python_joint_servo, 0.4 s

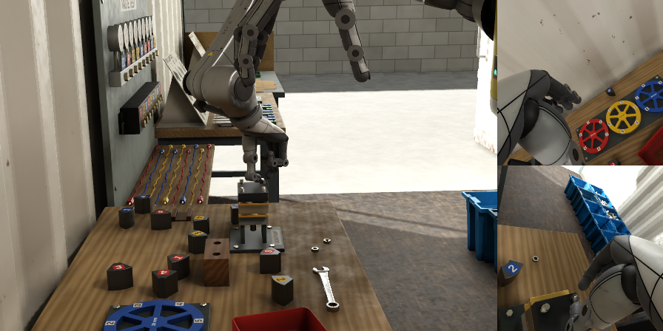R joints 97 43 -126 86 -67 81 -1, 526 -252 975, 0 1 -100, -68 -73 0, 9, tips 17 33 122, 18 69 124, 6 47 79, -11 43 71. L joints 85 103 -67 122 -92 67 -136, 499 344 1265, 0 0 -100, -100 0 0, 104, tips 9 10 133, 25 -112 135, 6 -113 135, -11 -113 131. Torso joints 833. Base. Camera 570 1071 1349, -1 -97 -25, -100 2 -2
right.servo_j([1.689, 0.756, -2.199, 1.507, -1.163, 1.413, -0.009])
right.gripper.move(0.009)
right.move_thumb(0.017, 0.033, 0.122)
right.move_index(0.018, 0.069, 0.124)
right.move_middle(0.006, 0.047, 0.079)
right.move_ring(-0.011, 0.043, 0.071)
left.servo_j([1.490, 1.789, -1.170, 2.126, -1.605, 1.170, -2.367])
left.gripper.move(0.104)
left.move_thumb(0.009, 0.010, 0.133)
left.move_index(0.025, -0.112, 0.135)
left.move_middle(0.006, -0.113, 0.135)
left.move_ring(-0.011, -0.113, 0.131)
torso.move(0.833)
base.move(0.000, 0.000, 0.000)

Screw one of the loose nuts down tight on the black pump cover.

right.servo_j([1.695, 0.742, -2.167, 1.586, -1.350, 1.414, -0.112])
right.move_thumb(0.017, 0.034, 0.122)
right.move_index(0.018, 0.068, 0.124)
left.servo_j([1.488, 1.788, -1.172, 2.126, -1.608, 1.167, -2.366])
torso.move(0.834)
